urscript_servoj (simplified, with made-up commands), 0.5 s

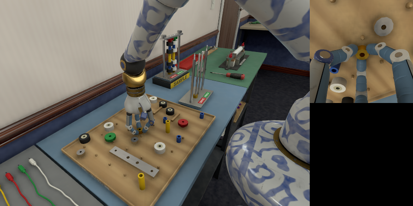R joints -27 46 -25 101 30 40 -37, 529 70 803, -1 0 -100, 93 38 -1, 18, tips 0 -15 147, 15 9 147, -15 9 147. Torso joints 516. Base. Camera 184 442 1220, 50 -69 -52, -82 -57 -4
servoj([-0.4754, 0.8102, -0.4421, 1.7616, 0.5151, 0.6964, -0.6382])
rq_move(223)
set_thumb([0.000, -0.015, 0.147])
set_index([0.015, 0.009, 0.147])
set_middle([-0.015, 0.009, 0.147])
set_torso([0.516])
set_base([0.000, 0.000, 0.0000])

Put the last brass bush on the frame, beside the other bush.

servoj([-0.4690, 0.7205, -0.4720, 1.7816, 0.4596, 0.7594, -0.6571])
rq_move(253)
set_thumb([0.000, -0.006, 0.142])
set_index([0.004, 0.002, 0.141])
set_middle([-0.004, 0.002, 0.141])
